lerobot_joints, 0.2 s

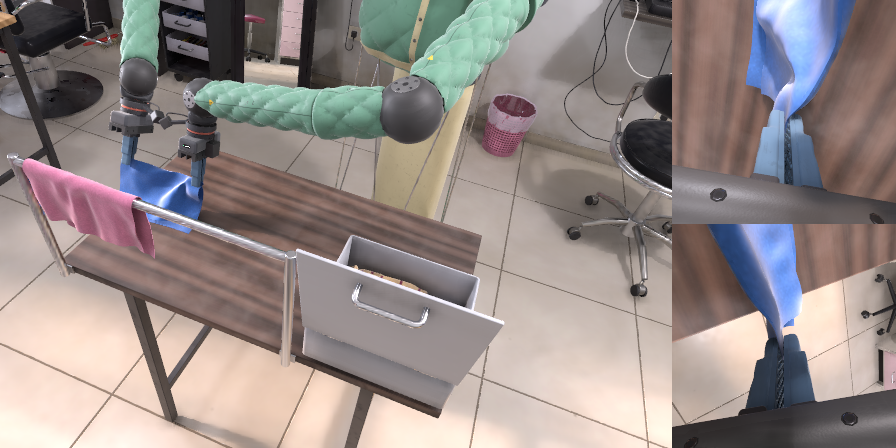R joints 83 61 -112 103 58 -41 -47, 798 -385 860, 45 13 -88, 85 24 47, 3. L joints 79 7 -104 89 61 -78 16, 741 -191 865, 28 8 -96, -92 -27 -29, 3. Torso joints 781. Camera 1330 587 1653, -62 -38 -69, -60 80 10
{"right_j1.pos": 82.6, "right_j2.pos": 61.2, "right_j3.pos": -111.6, "right_j4.pos": 103.4, "right_j5.pos": 57.8, "right_j6.pos": -40.6, "right_j7.pos": -47.2, "right_grip.pos": 2, "left_j1.pos": 78.5, "left_j2.pos": 6.9, "left_j3.pos": -104.5, "left_j4.pos": 89.3, "left_j5.pos": 60.9, "left_j6.pos": -78.1, "left_j7.pos": 16.3, "left_grip.pos": 2, "t1.pos": 781.1}

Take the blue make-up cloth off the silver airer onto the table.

{"right_j1.pos": 79.9, "right_j2.pos": 63.8, "right_j3.pos": -110.6, "right_j4.pos": 106.2, "right_j5.pos": 49.9, "right_j6.pos": -37.8, "right_j7.pos": -42.3, "right_grip.pos": 3, "left_j1.pos": 78.4, "left_j2.pos": 6.2, "left_j3.pos": -105.9, "left_j4.pos": 90.9, "left_j5.pos": 59.5, "left_j6.pos": -78.4, "left_j7.pos": 19.2, "left_grip.pos": 1, "t1.pos": 780.0}
